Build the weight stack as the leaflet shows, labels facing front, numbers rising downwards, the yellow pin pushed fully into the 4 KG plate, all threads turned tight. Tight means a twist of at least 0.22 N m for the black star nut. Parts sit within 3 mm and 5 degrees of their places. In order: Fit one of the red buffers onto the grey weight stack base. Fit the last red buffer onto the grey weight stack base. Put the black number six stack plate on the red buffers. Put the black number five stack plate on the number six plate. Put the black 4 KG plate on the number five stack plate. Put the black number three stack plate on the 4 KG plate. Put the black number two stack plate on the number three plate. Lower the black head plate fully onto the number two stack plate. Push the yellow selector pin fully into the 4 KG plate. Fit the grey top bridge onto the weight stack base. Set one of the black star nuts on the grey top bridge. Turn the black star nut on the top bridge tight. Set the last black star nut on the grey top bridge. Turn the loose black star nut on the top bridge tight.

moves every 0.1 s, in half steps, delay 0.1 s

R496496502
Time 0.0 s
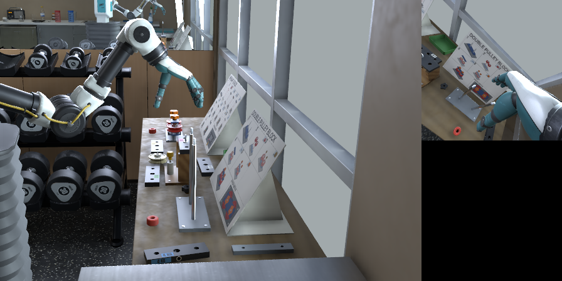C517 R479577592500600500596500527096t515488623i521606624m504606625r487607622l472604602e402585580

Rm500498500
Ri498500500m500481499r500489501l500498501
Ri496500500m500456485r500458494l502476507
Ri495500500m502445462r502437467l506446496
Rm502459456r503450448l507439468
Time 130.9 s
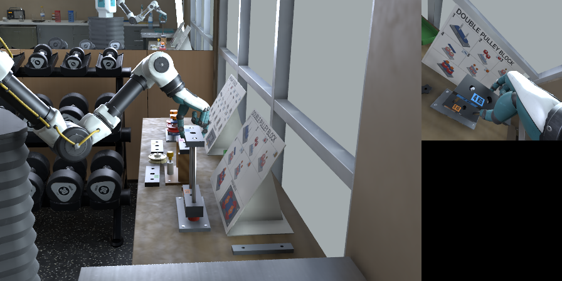C517 R492600592501600495599499513029t519512624i518567626m507545563r490543556l478542551e409598564

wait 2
R496490498
R496490496502502498500
R496492496502504498500
R496496496
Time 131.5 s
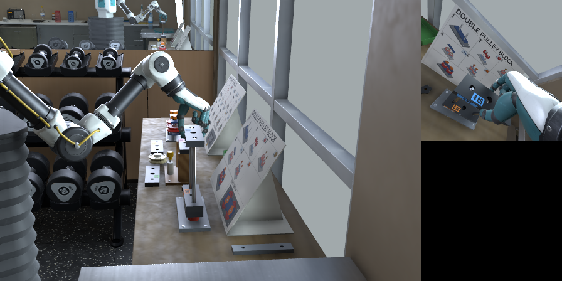C517 R492599592502600495599499513029t519512624i518567626m507545563r490543556l478542551e409598563

R496500498
R496502500
R496500500
hold
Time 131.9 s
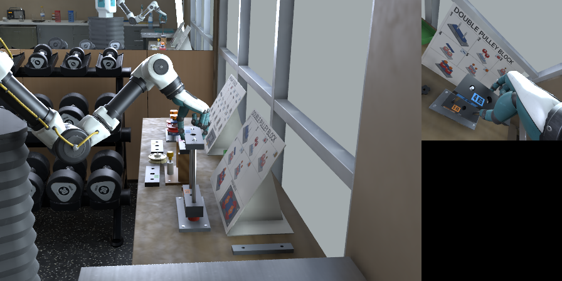C517 R492601591502600496599498512029t519512624i518567626m507545563r490543556l478542551e408599563

hold
hold
R496512504490500498500
R496538506482502498500
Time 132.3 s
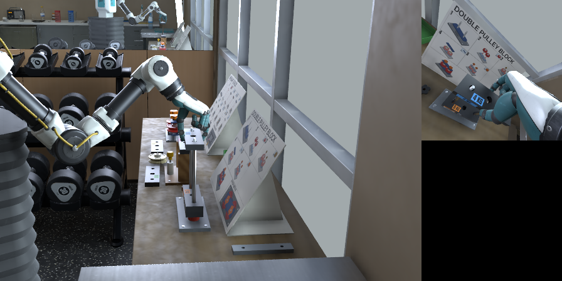C517 R492602591502600496599499512029t519512624i518567626m507545563r490543556l478542551e408599562

R496566506480502498500
R498578504484500498500
R498586502
R498590500
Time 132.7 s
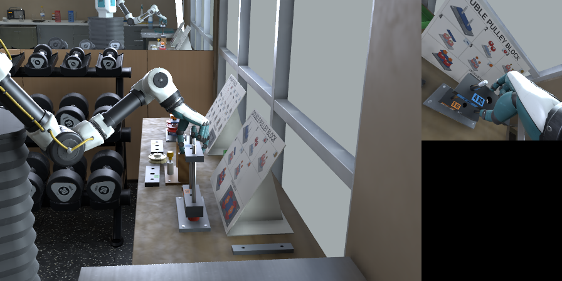C517 R492613591503599485599498511029t519511624i518567626m507545563r490543556l478542551e403601564

R496586500
R496580500
R496568500
R498552502
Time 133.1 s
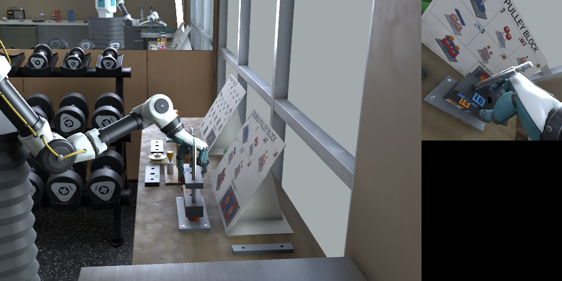C517 R492632591503599483599499512029t519511624i519567626m507545563r490543556l478542551e398605561

R498536502
R498532500t501524496i501476491
R496518500t500508499i499492498
Rt500499500i500501500
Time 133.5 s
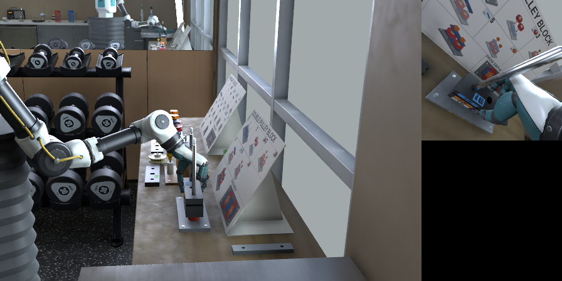C517 R492642591504599483599498512029t519511624i518567626m507545563r490543556l478542551e396606560

R496498500t501498500i501504500
Rt501496500i501505500
Rt499491500i500517500m500499505r500498504l500499502
Rt497493500i498516500m500498507r500499504l501498505
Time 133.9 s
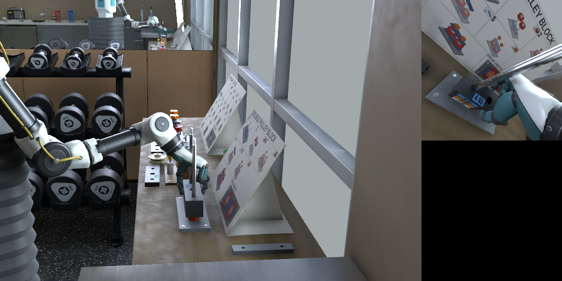C517 R492643591504599483599498512035t519508624i519571626m507545563r490543556l478542551e396606559

Rt496500500i497510499m500498507r500498507l500499504
Rt497506500m499500506
Rm499501504r500500503l500500502
Rt500504500i499500500m500501503r500500502
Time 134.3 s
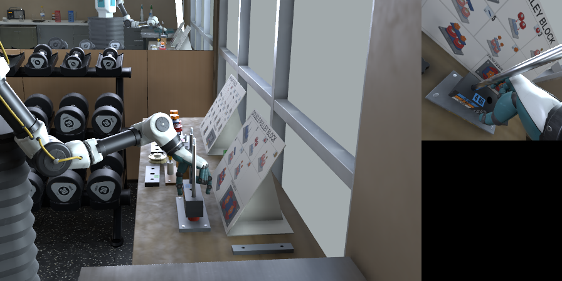C517 R492643591504599483599498511044t516505624i516585625m507542571r490540563l478540556e396606560

Rt500502500r500500502
Rm500500501r500500502l501500502
hold
R498486500r500500501
R498466500l500499501
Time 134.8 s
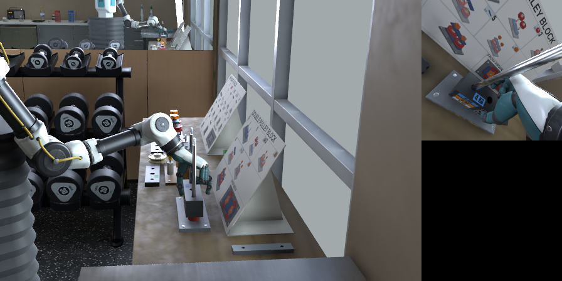C517 R492643591503599483599498511041t515508624i515585625m506543574r490541566l479540559e396606560

R486448500
R464442497
R434446495
R406450490
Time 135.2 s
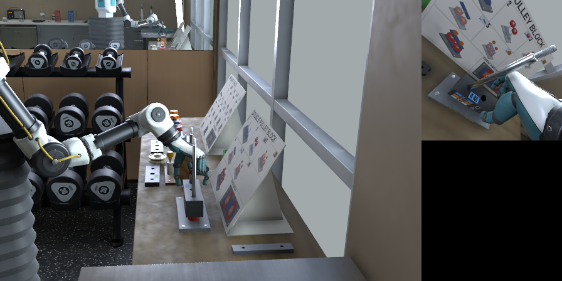C517 R489635591504599483599498512041t515508624i515585625m506543574r490540566l478539559e395607560

R400468474492500502500t500496500i500504500
R417494446482498506500
R446516419472498509500
R474528397466496509500
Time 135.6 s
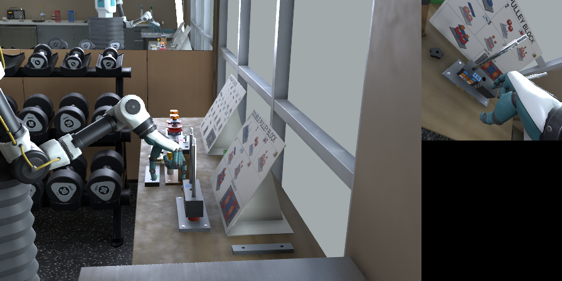C517 R472630584503597477599500512046t515505624i515589625m506543574r490540566l478539559e382611559

R492526388464496505500
R500518384466498499500
R504502388470500487500
R508486400476502476500
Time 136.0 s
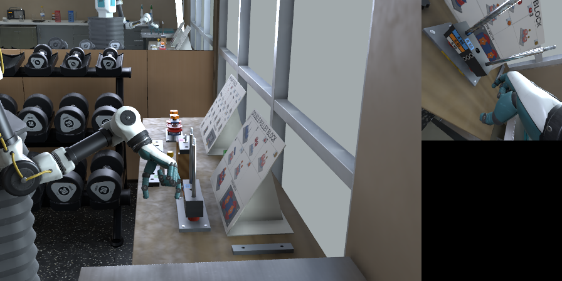C517 R470635561501590456599505513046t515505624i515589625m506543574r490540566l478539559e380614546

R511470424487502466500
R511462454499502460500
R510458478509500458500
R506458496515498458500
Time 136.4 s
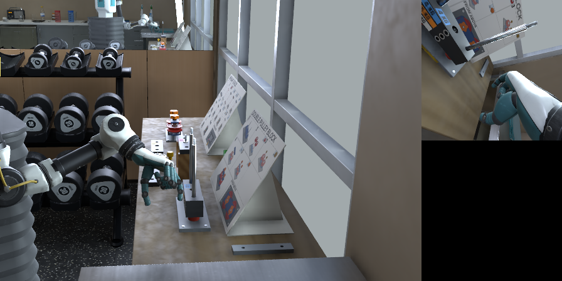C517 R473630548520584450598484512046t515505624i515589625m506543574r490540566l478539559e376616531

R504460508519496462500
R502464518521496464500
R500466524525494464500
R497470528527494467500
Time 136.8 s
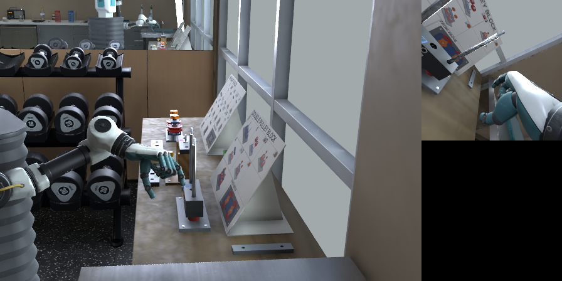C517 R475623549542582461590459510046t515505624i515589625m506543574r490540566l478539559e370615524

R495476534529490469500
R493484538529488471500
R489496544531486475500
R485510548532484479500
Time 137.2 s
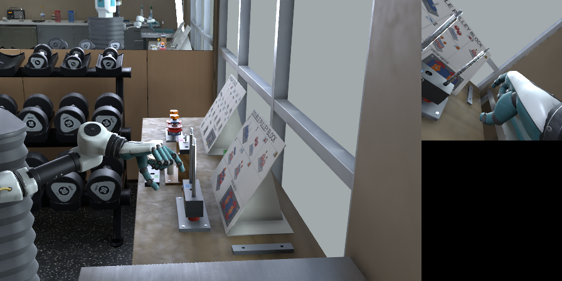C517 R475618556561577480579439506046t515505624i515589625m506543574r490540566l478539559e364615521

R479528552534480485500
R475544554532476491500
R473556549528476499500
R473558541522478502500
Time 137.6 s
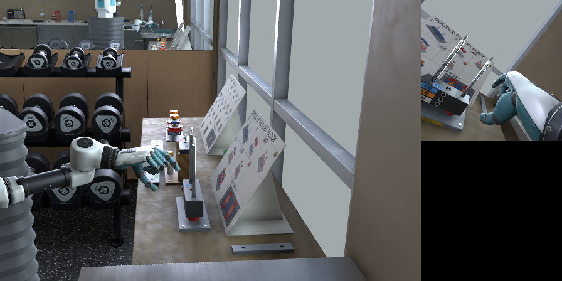C517 R471624567569573504573431502046t515505624i515589625m506543574r490540566l478539559e357614518

R479544530516484504500
R488522516
hold
hold
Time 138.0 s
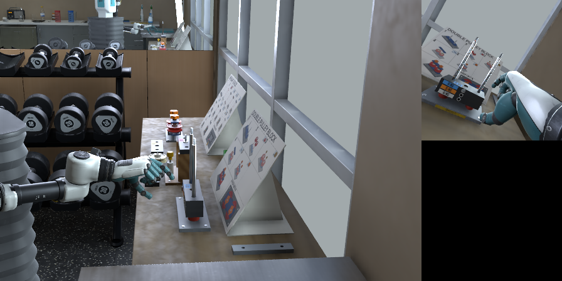C517 R468632572566573517574433502046t515505624i515589625m506543574r490540566l478539559e355614516

hold
hold
hold
R504498502
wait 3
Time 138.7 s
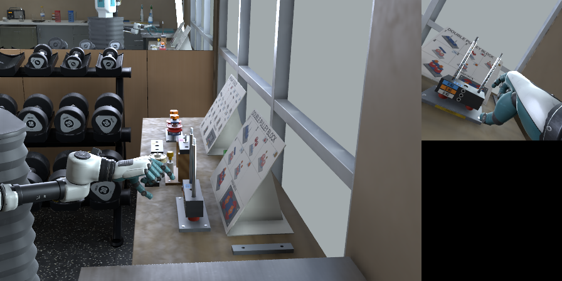C517 R468632572566573517574433502046t515505624i515589625m506543574r490540566l478539559e355614516

B500500501
B498498508
B494494521
B489490536
R500498498 B486487551
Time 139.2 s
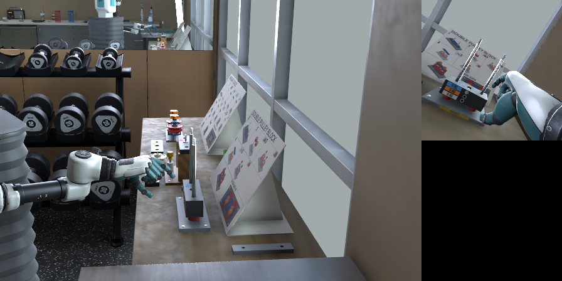C517 R468632576565573519574433505046t515505624i515589625m506543574r490540566l478539559e356614515

R498498498 B483483562
B481481570
B479479575
B479479577
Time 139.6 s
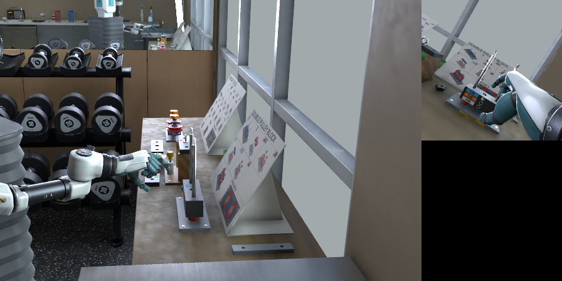C517 R464632589561573531572433518046t515505624i515589625m506543574r490540566l478539559e364614510

B480480575
B481482569
B483484560
B487487548
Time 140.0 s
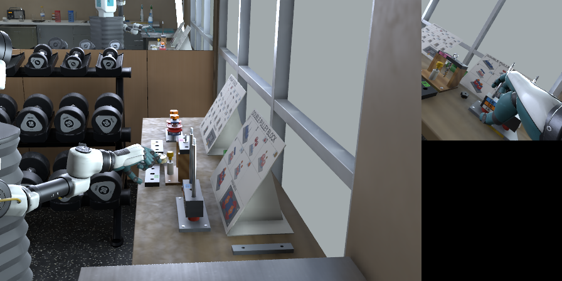C517 R456632604553573543566433533046t515505624i515589625m506543574r490540566l478539559e375614506

B491491535
B495495518
hold
hold
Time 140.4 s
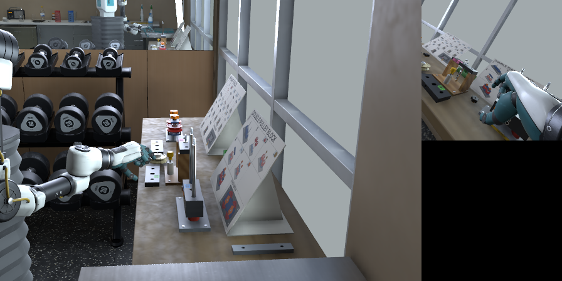C517 R452632609549573547563433538046t515505624i515589625m506543574r490540566l478539559e381614505

hold
hold
hold
R516494522t500501500i500499500
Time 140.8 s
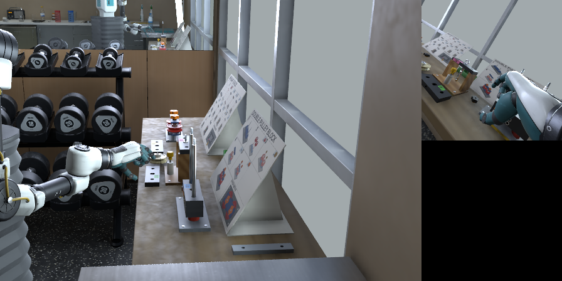C517 R452632610549573547563433538046t515505624i515589625m506543574r490540566l478539559e381614505

R533488547t500508500i500491500m500500499r500500499
R553476575504502506500t500504500i500496500m500500501r501500500
R560468585510504512500t500510500i500490500m500500499r500500499l501500499
R556462589516508520500t500499500i500502500m500500501r500500501l501500500
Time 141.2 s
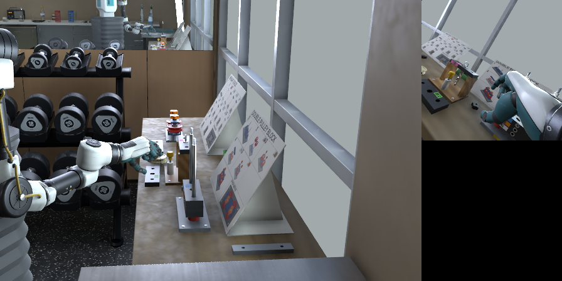C517 R459629619548573548565433537039t515510624i515583625m506543574r490540566l478539559e385615513

R546464581517514528500
R531470571519516534500
R517480560517516536500
R503490554513514536500
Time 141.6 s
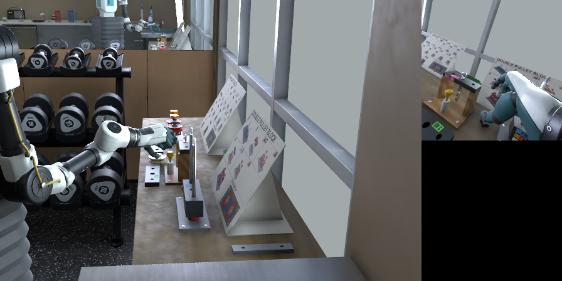C517 R467624634538575554580444523040t515509624i515585625m506543575r490540566l479539559e390616533

R493498552511512538500
R483508552507510540500
R473518551505508540500
R463528551503506542500
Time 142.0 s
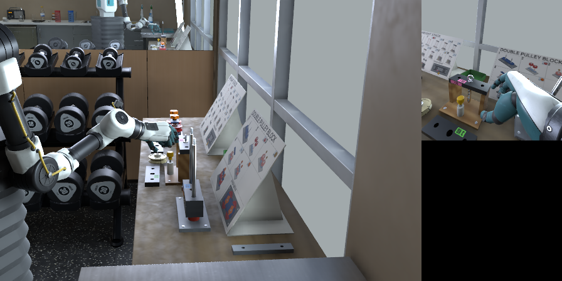C517 R465625645522580557593465513040t515509624i515585625m506543575r490540566l479539559e390613546

R455538549501506542500
R451558547499504540500
R453574543497502534500
R465578529498502524500
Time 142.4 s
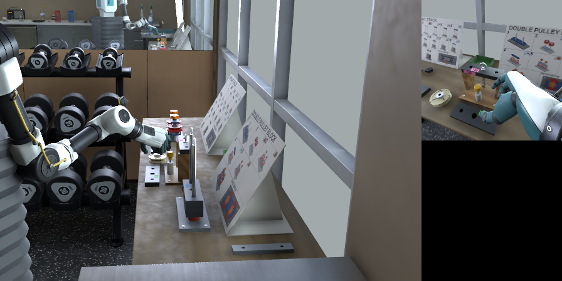C517 R456635654501582557599492510040t515509624i515585625m506543575r490540566l479539559e388610557

R482564516498502512500
R492540502
R496514500
hold
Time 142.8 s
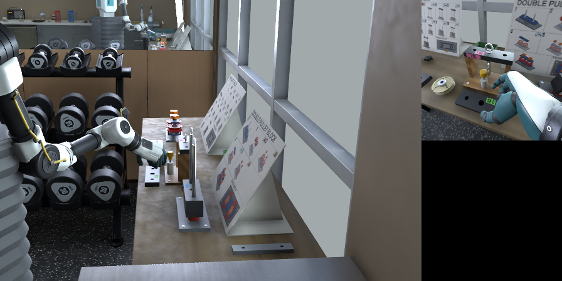C517 R453646657495583556600500509040t515509624i515585625m506543575r490540566l479539559e387609560

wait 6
R496496498
hold
R496496498
hold
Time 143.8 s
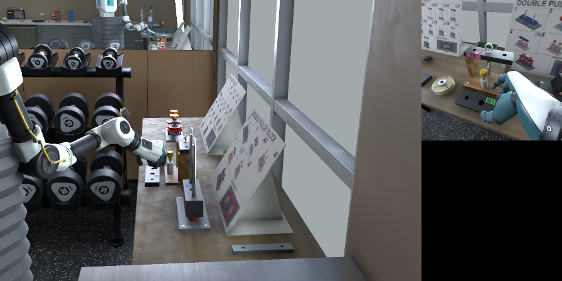C517 R453646657495583556600500509040t515509624i515585625m506543575r490540566l479539559e387609560

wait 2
R496520508
R496540518500500502500
R496552524
R498542524
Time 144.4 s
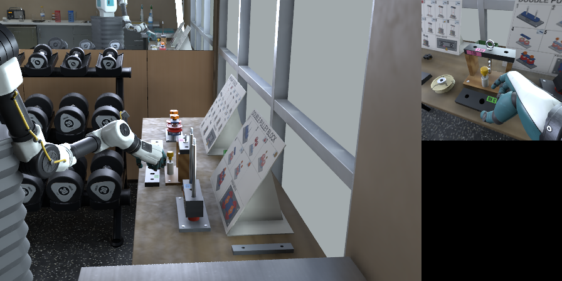C517 R452650658495583555600500509040t515509624i515585625m506543575r490540566l479539559e387609561

R496536518
R496526514
R496520510
R498512508
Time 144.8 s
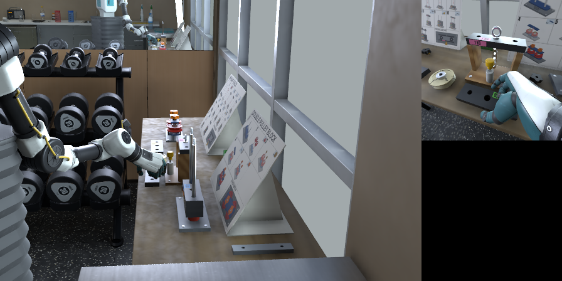C517 R452658663494583555600501509040t515509624i515585625m506543575r490540566l479539559e389606565

R498506502
R498500500
hold
Rt500505500i500495500
hold
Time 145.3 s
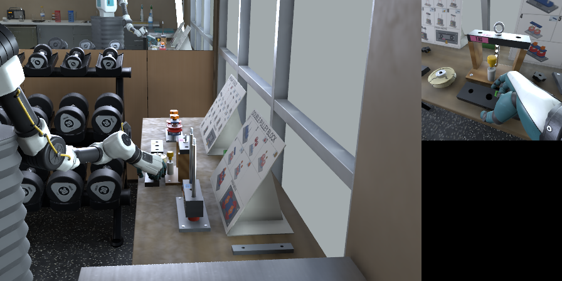C517 R452660664495583556600500509040t515509624i515585625m506543575r490540566l479539559e390606567

Ri500495500
Rt500504500i500495500
Ri500495500
Rt500503500i499500500
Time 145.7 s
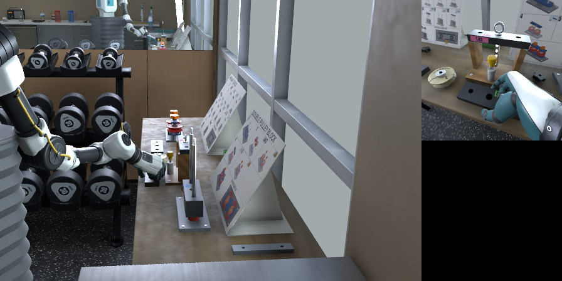C517 R452660664495583555600500509032t515514624i515579625m506543575r490540566l479539559e390606567

Rt500504500i500501500
Rt500504500
Rt499504500
Rt500505499i501493499m500500499r500500499
Rt501517497i502481497m500500497r500500497l500501498
Rt502528492i503471493l500500497
Rt502530491i503470492m500500497r500500497l501500497
